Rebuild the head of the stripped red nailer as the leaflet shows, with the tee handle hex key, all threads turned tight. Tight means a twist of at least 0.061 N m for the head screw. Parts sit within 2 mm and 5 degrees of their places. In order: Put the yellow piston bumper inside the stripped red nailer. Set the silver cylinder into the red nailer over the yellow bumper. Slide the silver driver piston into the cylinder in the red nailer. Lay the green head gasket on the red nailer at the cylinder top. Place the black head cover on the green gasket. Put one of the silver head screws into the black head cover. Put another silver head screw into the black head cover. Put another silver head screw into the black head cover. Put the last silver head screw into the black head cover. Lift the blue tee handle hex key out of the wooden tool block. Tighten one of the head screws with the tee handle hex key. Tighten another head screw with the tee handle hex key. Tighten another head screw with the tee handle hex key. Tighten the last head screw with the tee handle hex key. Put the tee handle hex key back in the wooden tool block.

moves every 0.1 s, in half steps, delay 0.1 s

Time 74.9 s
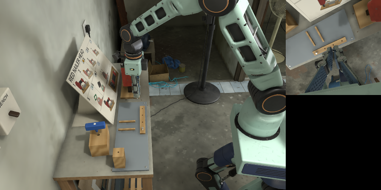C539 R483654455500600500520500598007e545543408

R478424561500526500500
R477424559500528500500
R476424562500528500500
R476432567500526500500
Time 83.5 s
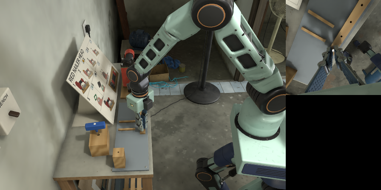C539 R490684427500600500567500574007e539548397

hold
R500486500
R499468503
R498448517
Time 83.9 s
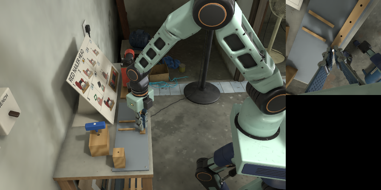C539 R490681427500600500567500574007e541546396

R494436537
R490430559
R488432572
R486434577
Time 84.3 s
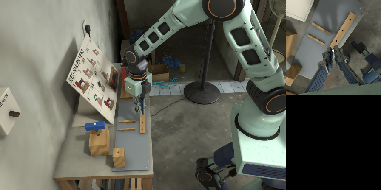C539 R488666439500600500567500574007e546543400

R487434579
R486434577
R486434577
R487434579
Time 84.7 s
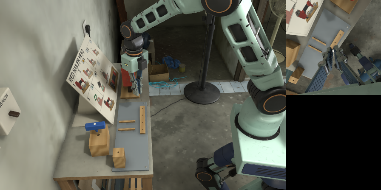C539 R485651456500600500567500574007e546543406

R488434576
R488434576e483516527
R486436577
R484440578
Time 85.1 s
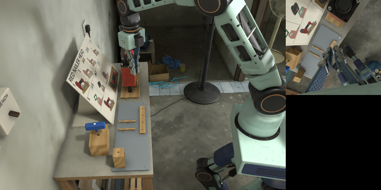C539 R482636473500600500567500574007e543546413

R484446583
R487480574
R489516562
R492534536
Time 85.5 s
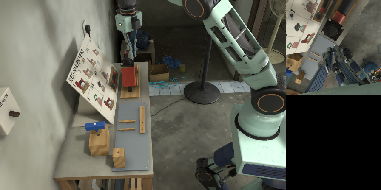C539 R479631489501600499567500574007e537553424

R495532512
R499518498
hold
R500500500
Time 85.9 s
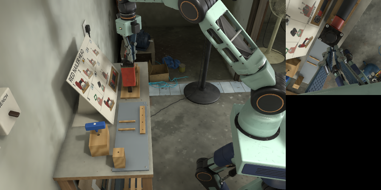C539 R479635491500600500567500574007e536554425

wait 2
R498504501
R498508501
R500510500
R500510500
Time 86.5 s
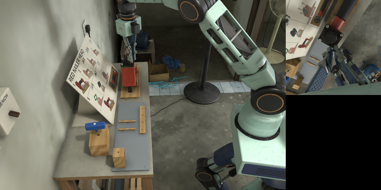C539 R478636491500600500567500574007e536555425

R499508498
R499510498
R500510500
R500510500
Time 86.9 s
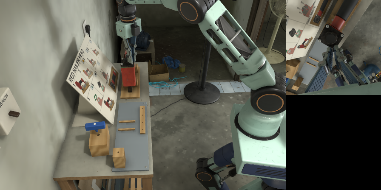C539 R478638491500600500567500574007e535555425

R500508500
R500508500
R500510500
R500510500
